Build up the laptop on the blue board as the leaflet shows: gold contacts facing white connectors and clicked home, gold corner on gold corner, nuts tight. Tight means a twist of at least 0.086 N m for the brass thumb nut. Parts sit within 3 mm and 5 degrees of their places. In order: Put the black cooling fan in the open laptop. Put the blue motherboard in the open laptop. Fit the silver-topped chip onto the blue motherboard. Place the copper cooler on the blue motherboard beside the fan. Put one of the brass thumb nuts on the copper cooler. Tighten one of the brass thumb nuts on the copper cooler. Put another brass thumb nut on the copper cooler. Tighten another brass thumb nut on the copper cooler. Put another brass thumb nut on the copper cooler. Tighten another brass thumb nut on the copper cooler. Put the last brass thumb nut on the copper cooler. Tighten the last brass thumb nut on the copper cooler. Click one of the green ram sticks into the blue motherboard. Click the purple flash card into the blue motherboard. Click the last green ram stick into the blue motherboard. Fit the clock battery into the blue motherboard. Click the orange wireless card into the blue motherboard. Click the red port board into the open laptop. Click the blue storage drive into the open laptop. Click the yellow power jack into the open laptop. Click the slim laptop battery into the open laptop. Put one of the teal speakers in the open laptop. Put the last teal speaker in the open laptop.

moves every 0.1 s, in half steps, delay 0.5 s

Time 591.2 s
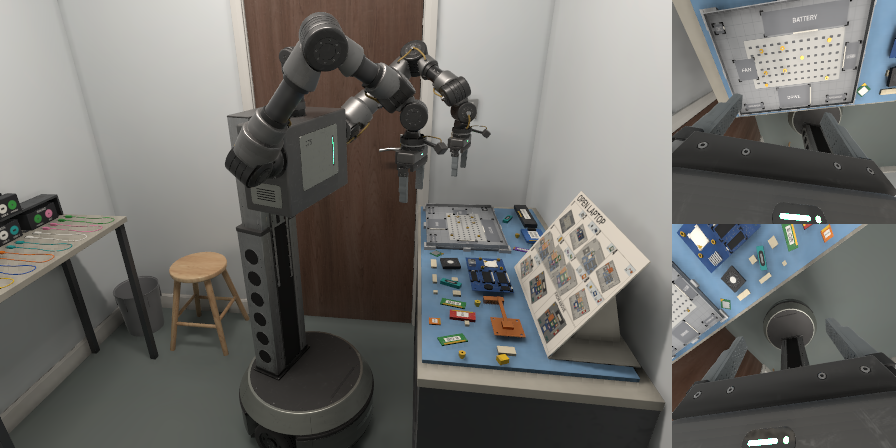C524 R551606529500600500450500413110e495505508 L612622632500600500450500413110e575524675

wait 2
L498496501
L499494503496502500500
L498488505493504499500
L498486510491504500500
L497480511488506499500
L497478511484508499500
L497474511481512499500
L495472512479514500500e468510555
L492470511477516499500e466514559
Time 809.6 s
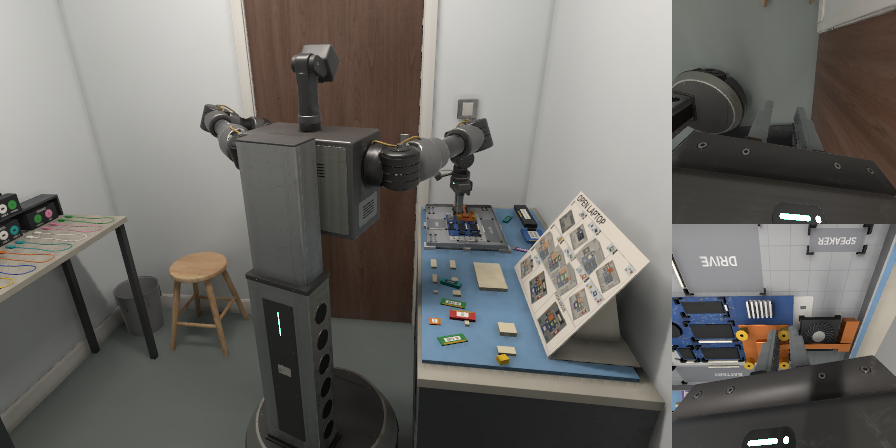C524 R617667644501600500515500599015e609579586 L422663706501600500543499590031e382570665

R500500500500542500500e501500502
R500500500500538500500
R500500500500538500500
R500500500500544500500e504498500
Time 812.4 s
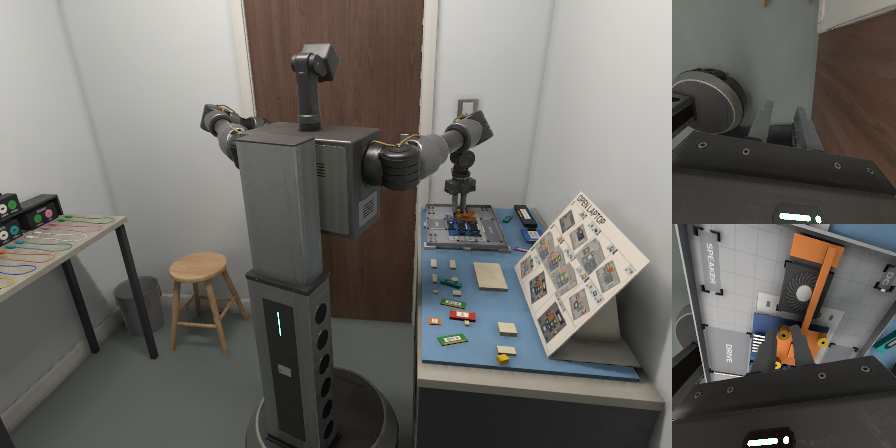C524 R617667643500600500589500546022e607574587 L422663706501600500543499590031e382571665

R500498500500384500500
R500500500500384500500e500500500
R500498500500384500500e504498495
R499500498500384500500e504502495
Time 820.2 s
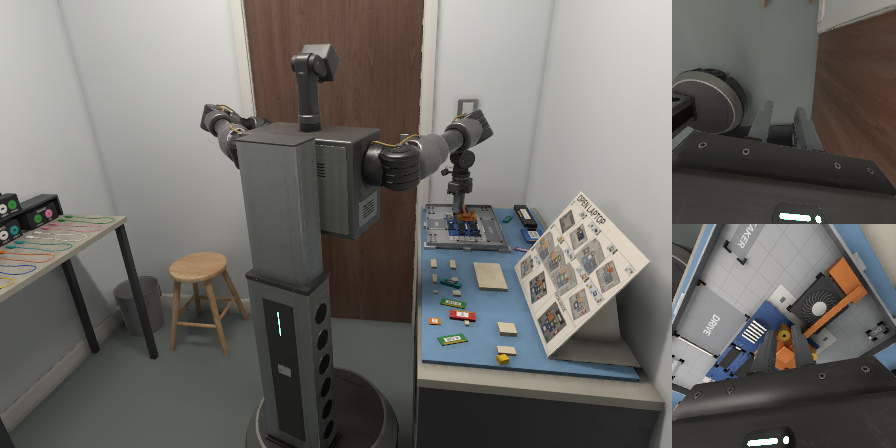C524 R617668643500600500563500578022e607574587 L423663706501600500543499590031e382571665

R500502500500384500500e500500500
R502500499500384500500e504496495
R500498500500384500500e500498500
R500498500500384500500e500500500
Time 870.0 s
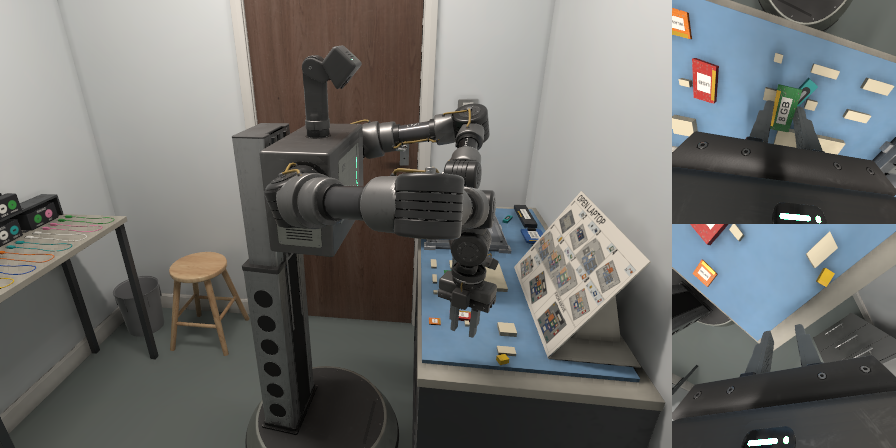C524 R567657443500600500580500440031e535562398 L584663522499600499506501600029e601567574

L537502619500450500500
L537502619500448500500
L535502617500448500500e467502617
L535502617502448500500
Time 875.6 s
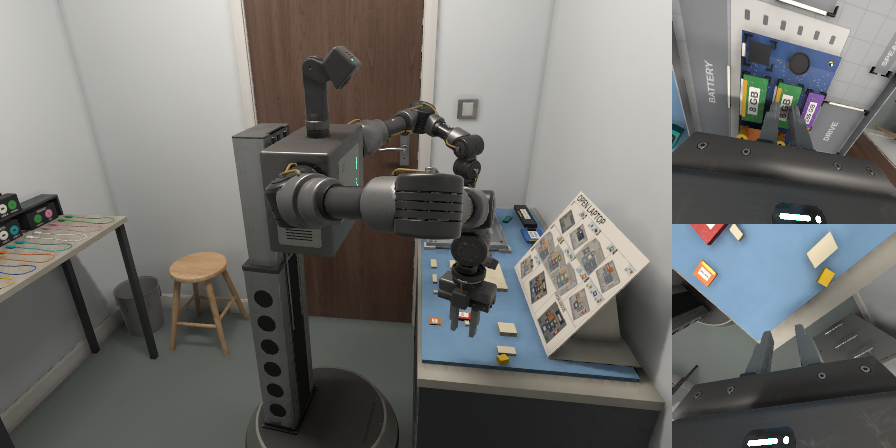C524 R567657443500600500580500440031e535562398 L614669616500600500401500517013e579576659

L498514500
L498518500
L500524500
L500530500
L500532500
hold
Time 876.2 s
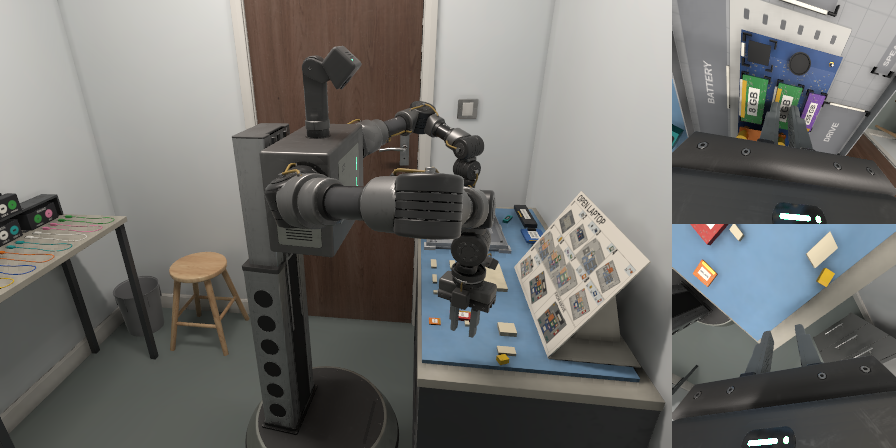C524 R567657443500600500580500440031e535562398 L614670616500600500401500517013e579576659

L498522500
L498508500
L498494500
L498478500
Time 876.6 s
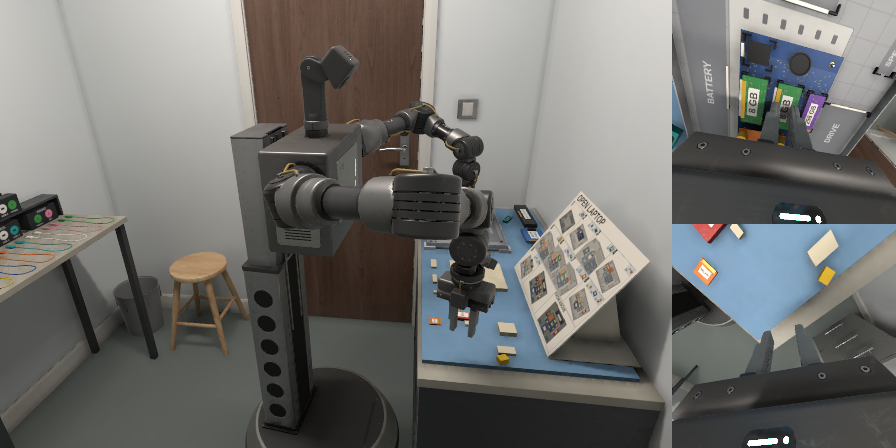C524 R567657443501600500580499440031e535562398 L614671616501600501401501517013e579576658

L498474500
hold
hold
hold
L502502500
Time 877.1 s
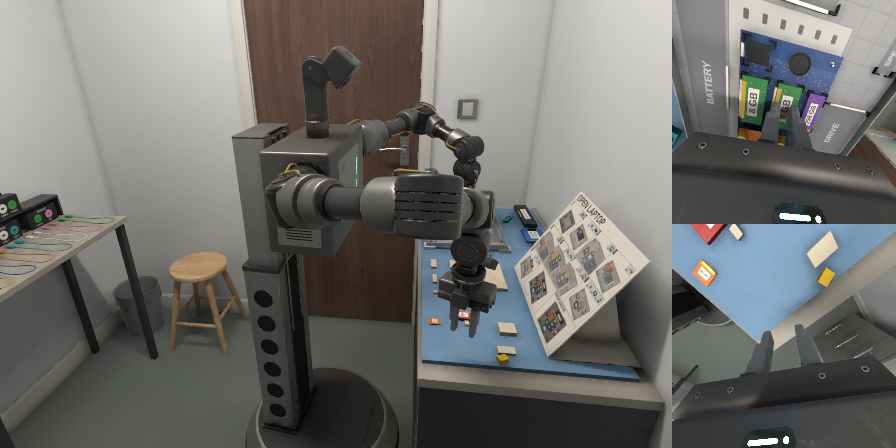C524 R568657443500600500580500440031e535562398 L614670617500600500401500517013e579576659

hold
L501494498498500500522
L504484493498498500500
L516476482496494501500
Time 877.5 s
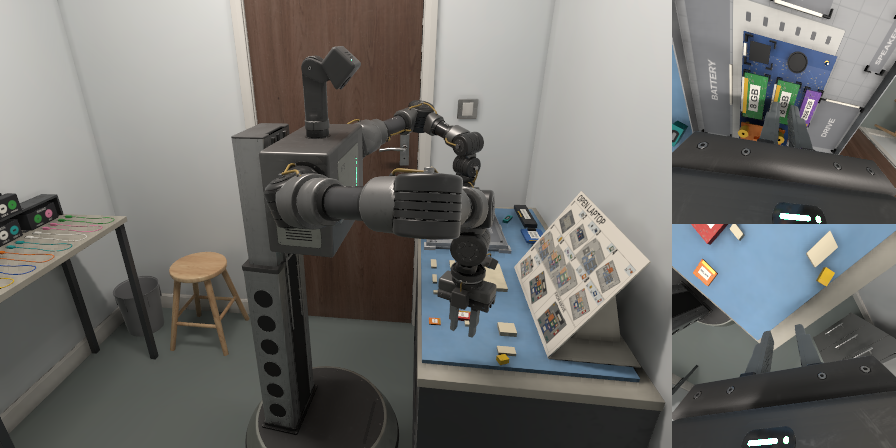C524 R567657443500600500580500440031e535562398 L614667616500600500401500517013e578575659

L534480461492486500500
L551488438486480501500e532492463
L565496418482474500500e542496451
L578498405479470499500
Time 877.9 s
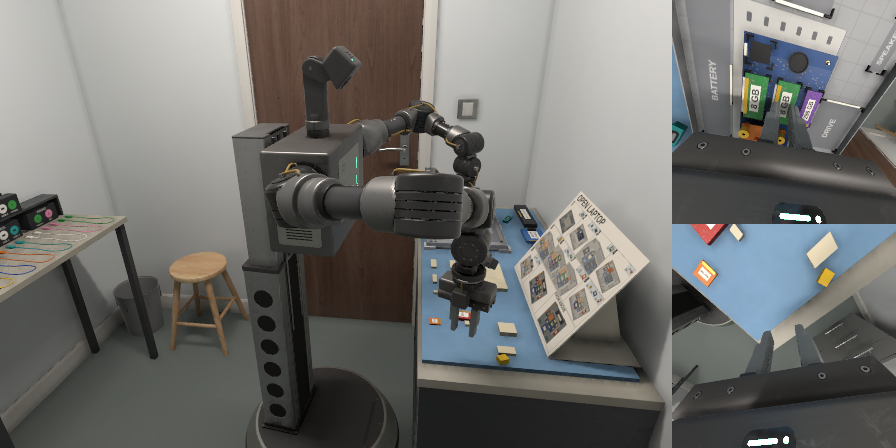C524 R567657443500600500580500440031e535562398 L614667616500600500401500517013e578575659

L582502398477468499500
L582502398477468497500
L583500400476468495500
L585500401476468494500
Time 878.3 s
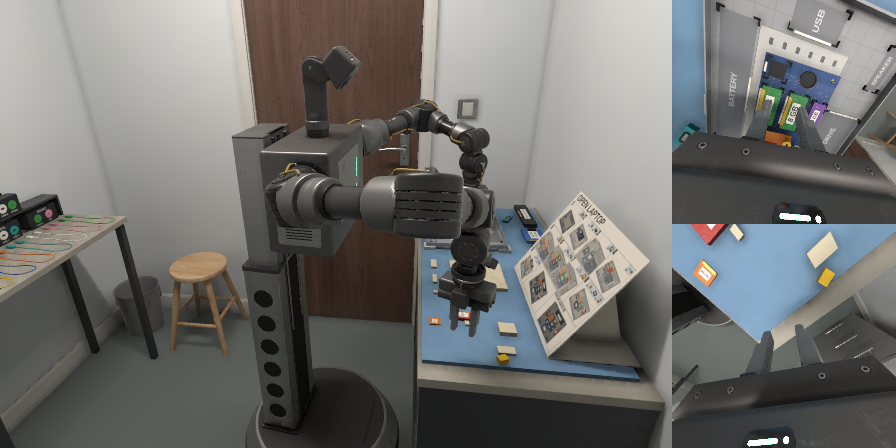C524 R567657443500600500580500440031e535562398 L621663607499600493400500507035e584573652

L585500401476468494500e532522437
L585500401478468493500
L587498401479468491500
L585500403479468489500
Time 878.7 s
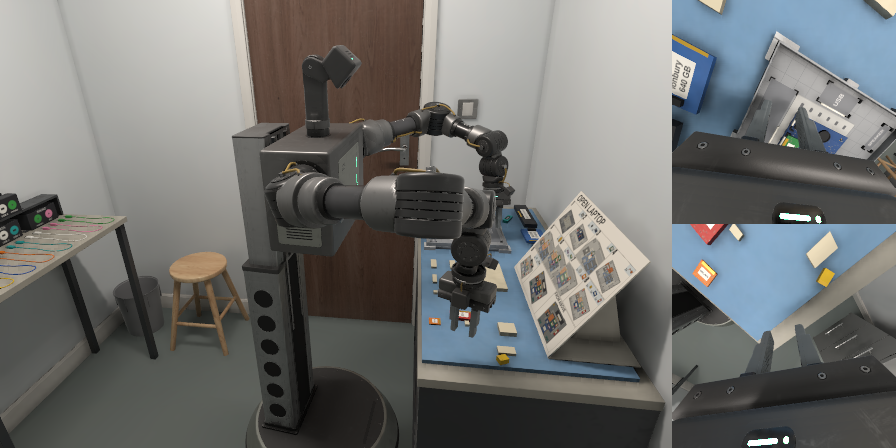C524 R567657443500600500580500440031e535562398 L637663588503598478401500485035e593577640

L579500411481470488500
L572502423483474490500
L557504439487480491500
L538510460492484492500
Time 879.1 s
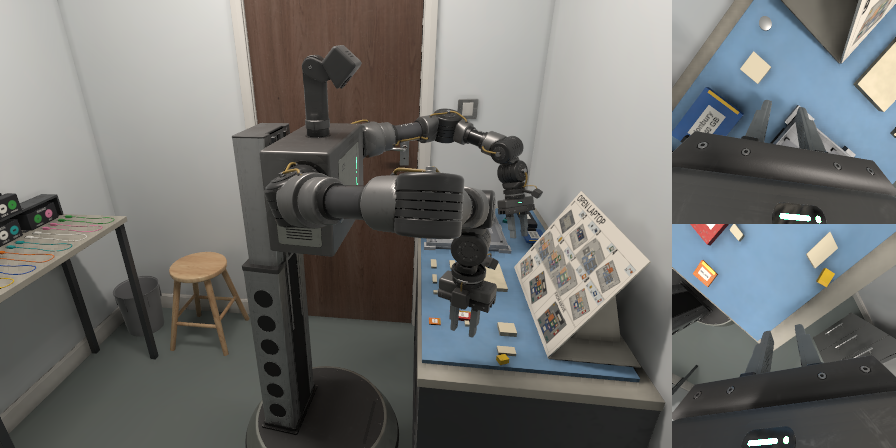C524 R567657443500600500580500440031e535562398 L654663568513593465407499464035e599581627

L520512481
L507510494
hold
hold
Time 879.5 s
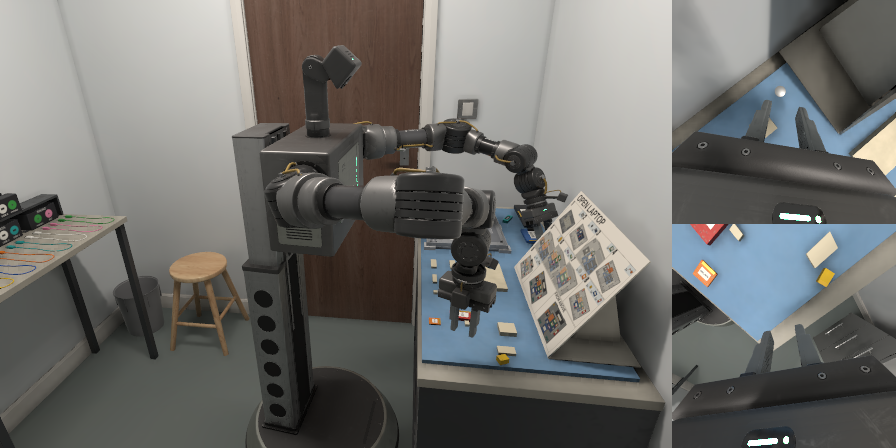C524 R567657443500600500580500440031e535562398 L669664551526587458415499447035e603588614

hold
L500500500498500500500
hold
L500500502
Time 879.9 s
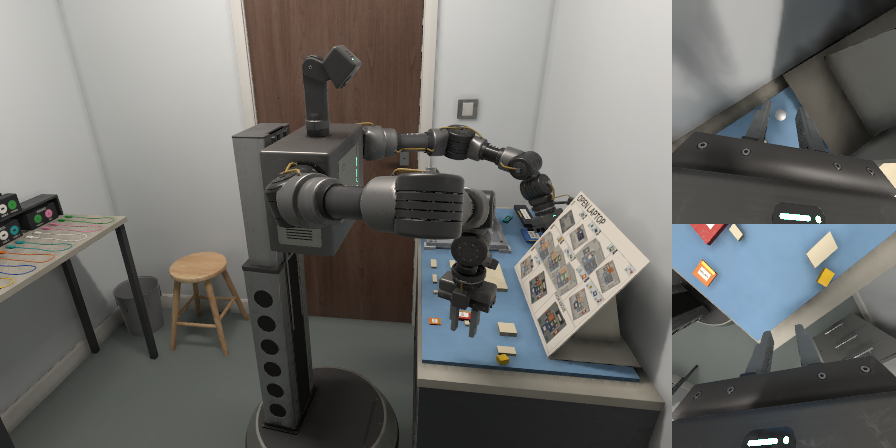C524 R567657443500600500580500440031e535562398 L673666547530585457418500443035e603590612

hold
hold
L498510500507506502500
L498524500514512507500
L498536499519518512500
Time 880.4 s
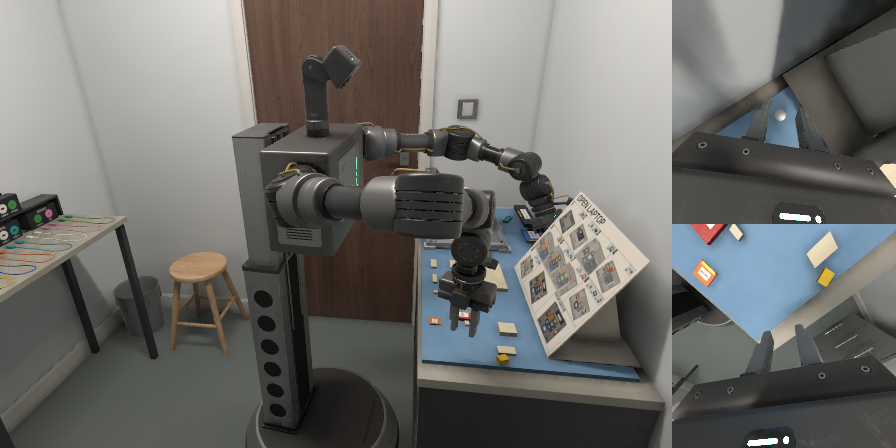C524 R567657443500600500580500440031e535562398 L673666547530585456418500443035e603590612

L498540499522518513500
L498532499516514508500
L498524500509508504500
L499514502
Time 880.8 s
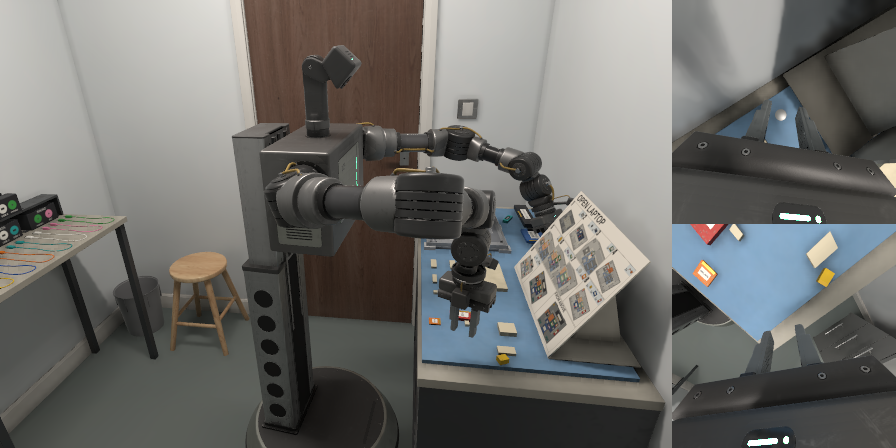C524 R567657443500600500580500440031e535562398 L673667547528586458417500444035e604590608

L499510504
L500504500
hold
hold
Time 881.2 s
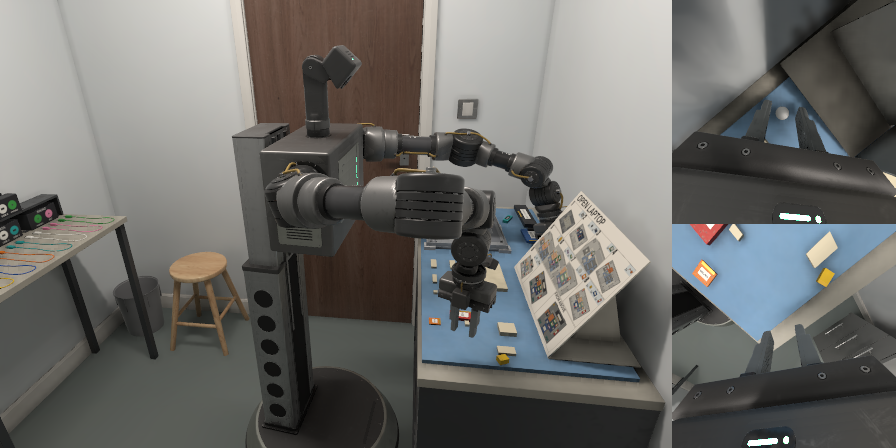C524 R567657443500600500580500440031e535562398 L673674546518592466411500453035e605591596

hold
hold
L500498500500500500482
hold
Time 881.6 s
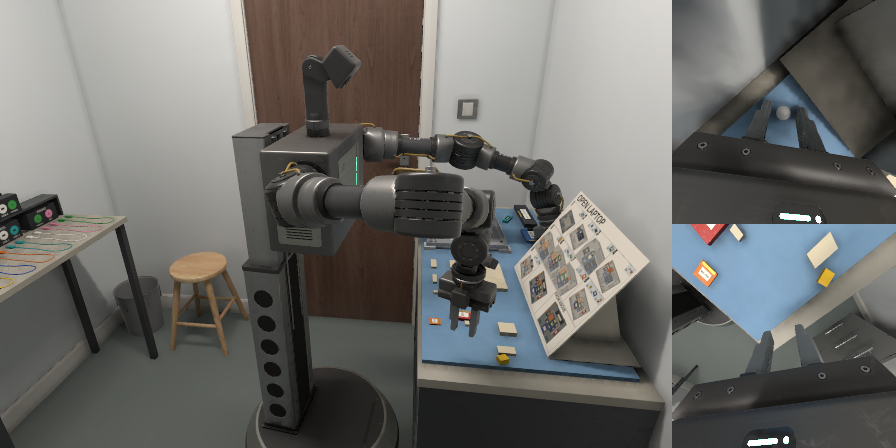C524 R567657443500600500580500440031e535562398 L673676547517593467411500455035e605592593

hold
hold
L500500500500500500496
hold
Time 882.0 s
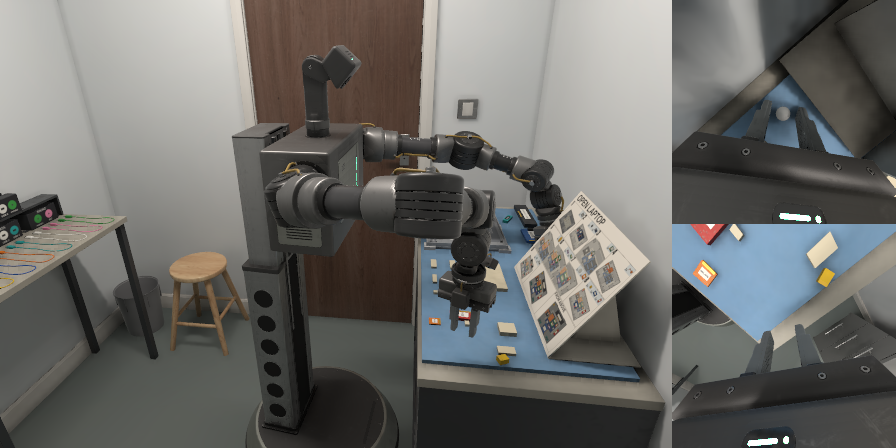C524 R567657443500600500580500440031e535562398 L673676547517593467411500455035e605592593

hold
L498498500
L498492500
L500476500
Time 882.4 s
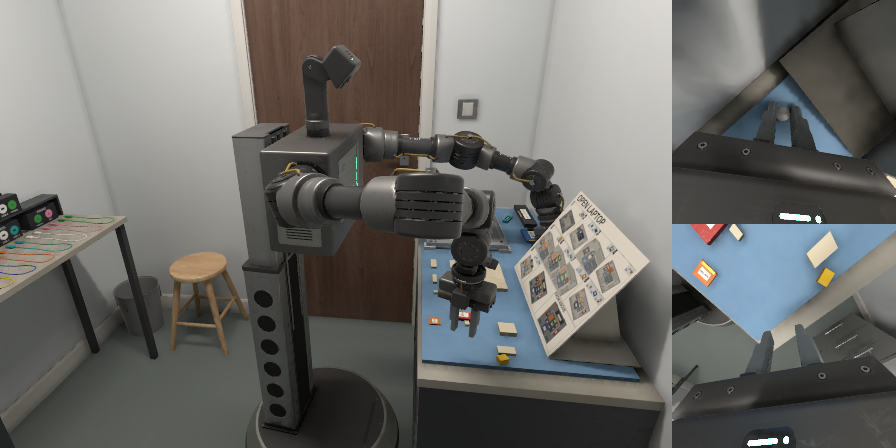C524 R567657443500600500580500440031e535562398 L673676547517593467411500455018e605592593

L499464502
L497462503500502500500
L495476503
hold
hold
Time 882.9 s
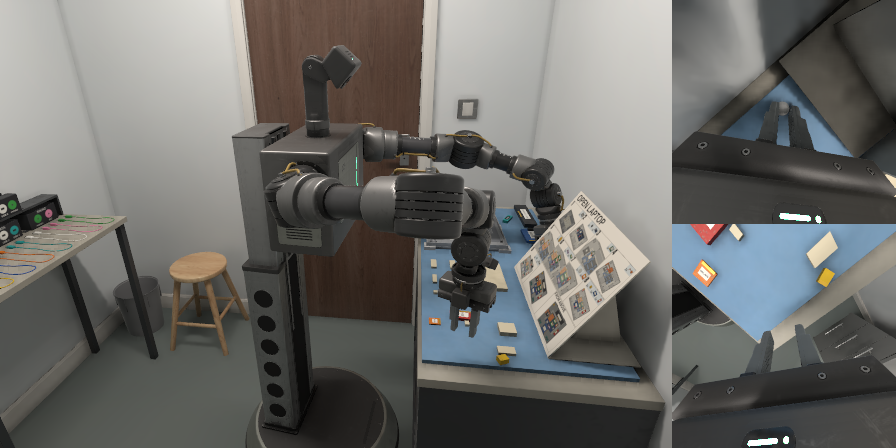C524 R567657443500600500580500440031e535562398 L672674547518593467411501454015e605592594

hold
L503508495491498496515
L506516492482498492500
L509526494479496489500
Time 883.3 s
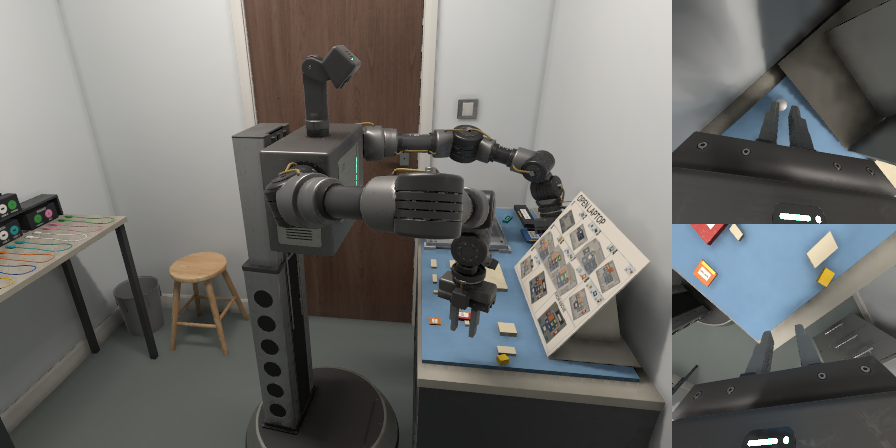C524 R567657443500600500580500440031e535562398 L672669547517593467411501455015e605588597

L510528491479496489500
L507526494486498493500
L501518498
L500510498
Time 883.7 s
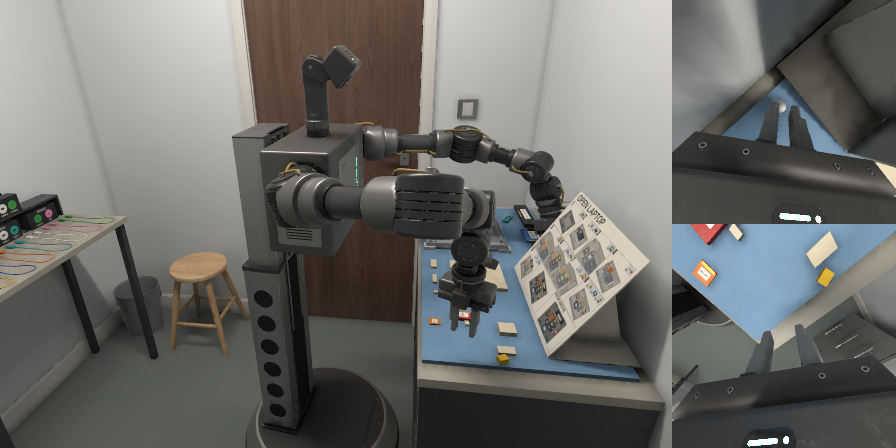C524 R567657443500600500580500440031e535562398 L672670546519591463411500455015e605588598

hold
L500504500
hold
hold
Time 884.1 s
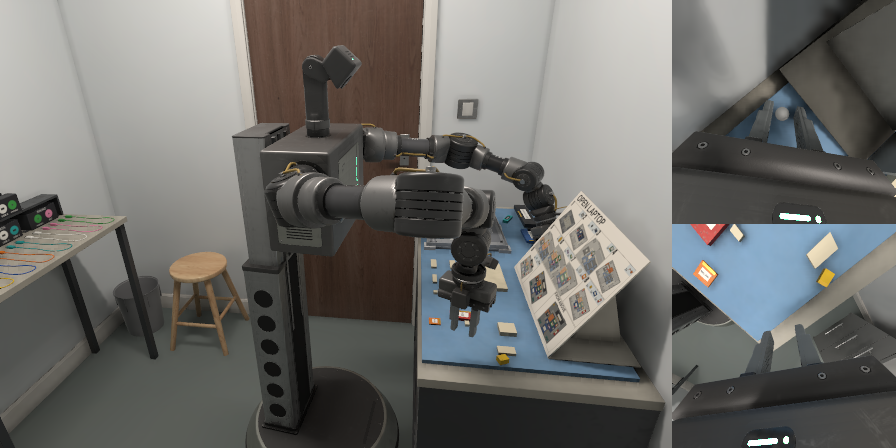C524 R567657443500600500580500440031e535562398 L674675545525585453412500453030e604596606

hold
hold
L500504500500500500487
hold
hold
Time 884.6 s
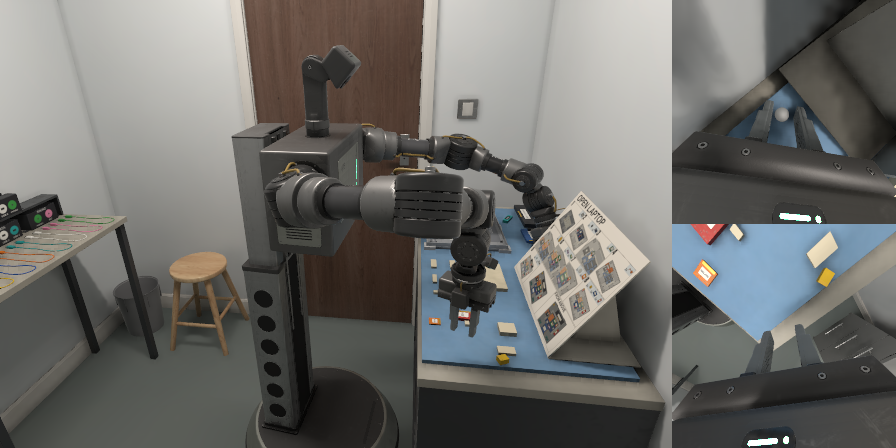C524 R567657443500600500580500440031e535562398 L674676545525585453412500453030e603597606

hold
hold
L500504500500500500497
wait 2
L487502507
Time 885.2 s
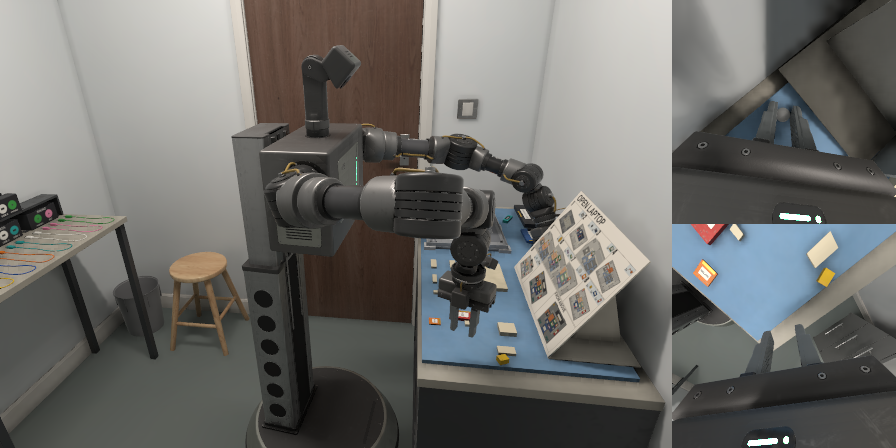C524 R567657443500600500580500440031e535562398 L674676545525585453412500453019e603597606

L473502515
L461502524
L455502525
L453502526
L454502523
L454502523
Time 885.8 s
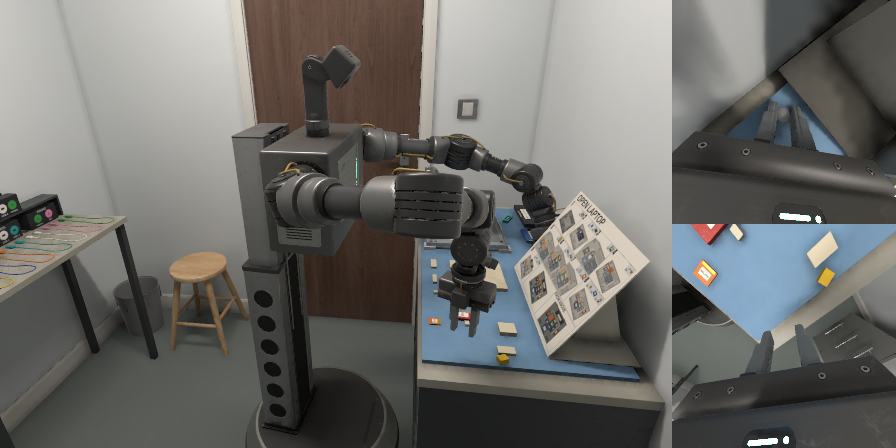C524 R567657443500600500580500440031e535562398 L673676545525585453412500453019e603597607

L454502523e483494549
L458502523
L465502519
L476502512
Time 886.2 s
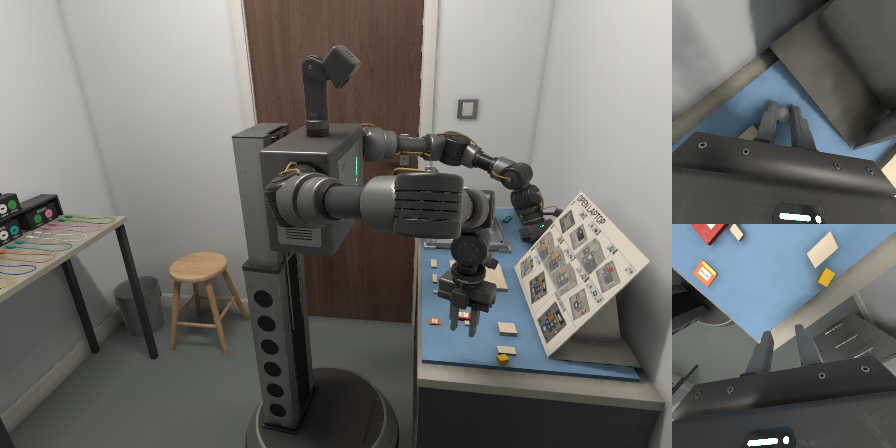C524 R567657443500600500580500440031e535562398 L665676550525585453412500453019e601597619

L487502507
L495502503
hold
hold
